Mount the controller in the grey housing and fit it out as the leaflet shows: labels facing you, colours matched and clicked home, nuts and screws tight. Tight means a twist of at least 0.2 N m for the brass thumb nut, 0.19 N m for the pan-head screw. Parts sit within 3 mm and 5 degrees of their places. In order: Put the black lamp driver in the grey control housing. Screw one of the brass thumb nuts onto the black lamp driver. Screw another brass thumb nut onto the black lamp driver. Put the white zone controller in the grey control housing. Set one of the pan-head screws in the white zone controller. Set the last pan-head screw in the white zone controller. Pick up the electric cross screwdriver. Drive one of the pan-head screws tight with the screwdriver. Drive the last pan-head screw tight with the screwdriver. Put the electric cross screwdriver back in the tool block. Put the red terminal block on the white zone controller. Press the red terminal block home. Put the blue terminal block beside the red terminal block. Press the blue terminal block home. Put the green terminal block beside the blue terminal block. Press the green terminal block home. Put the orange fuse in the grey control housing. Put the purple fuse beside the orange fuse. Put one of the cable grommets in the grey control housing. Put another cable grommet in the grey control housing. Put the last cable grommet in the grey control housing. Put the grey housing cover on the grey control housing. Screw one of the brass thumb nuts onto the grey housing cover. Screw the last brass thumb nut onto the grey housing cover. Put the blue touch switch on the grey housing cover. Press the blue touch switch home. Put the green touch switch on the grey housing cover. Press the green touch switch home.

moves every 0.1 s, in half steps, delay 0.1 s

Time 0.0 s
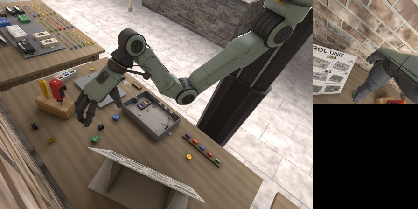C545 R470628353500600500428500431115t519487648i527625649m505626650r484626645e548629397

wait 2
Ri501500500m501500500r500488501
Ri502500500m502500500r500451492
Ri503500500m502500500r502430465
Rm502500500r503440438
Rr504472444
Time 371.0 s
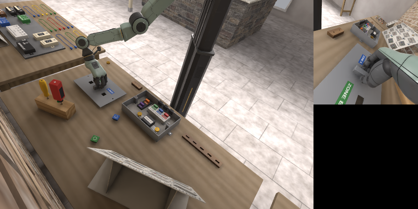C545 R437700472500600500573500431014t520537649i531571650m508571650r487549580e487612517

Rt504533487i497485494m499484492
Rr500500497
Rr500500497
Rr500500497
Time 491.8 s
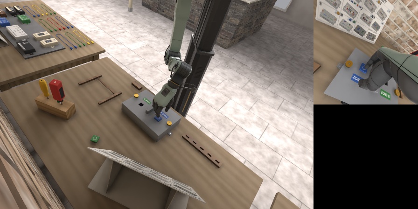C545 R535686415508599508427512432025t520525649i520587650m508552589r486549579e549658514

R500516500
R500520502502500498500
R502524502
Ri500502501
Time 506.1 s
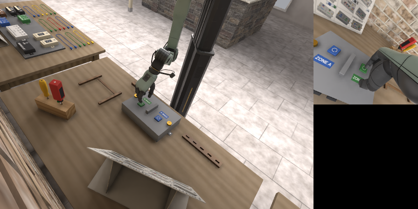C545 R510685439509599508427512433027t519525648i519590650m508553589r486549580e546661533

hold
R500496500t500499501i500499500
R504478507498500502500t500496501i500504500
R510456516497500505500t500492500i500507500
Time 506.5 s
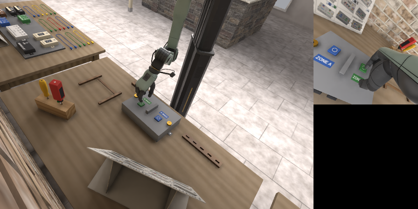C545 R510685439509599509427512433026t519525648i519588650m508553589r486549580e546661532

R516440527495500505500i500507500
R519430533493500506500
R519432533493500508500
R516440529495500507500
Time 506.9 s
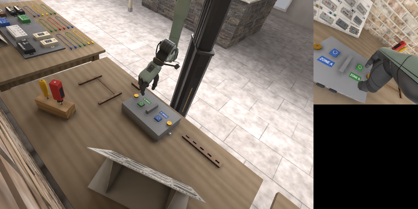C545 R513672444504600504426506432037t519518648i519595650m508553589r486549580e547661535

R513452524497500505500
R510464518496500503500
R506480509
hold
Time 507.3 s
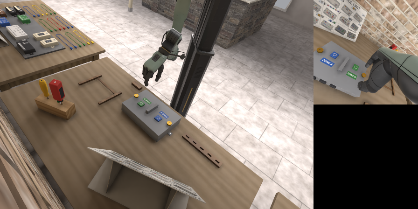C545 R516661449500600500426500432037t519517648i519595650m508553589r486549580e547661536

hold
hold
hold
hold
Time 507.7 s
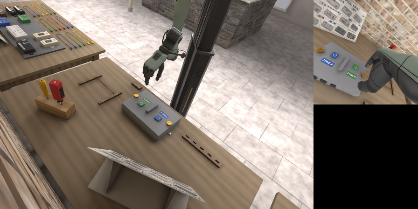C545 R516660449500600500426500432037t519517648i519595650m508553589r486549580e547661536

hold
hold
hold
hold
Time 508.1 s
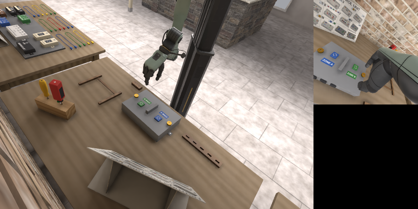C545 R516660450500600500426500432037t519517648i519595650m508553589r486549580e547661536

hold
hold
hold
hold
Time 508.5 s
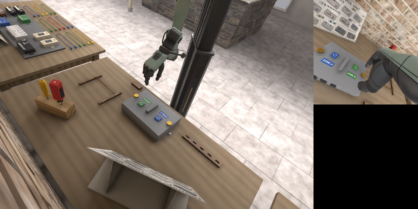C545 R516660449500600500426500432037t519517648i519595650m508553589r486549580e547661536

done
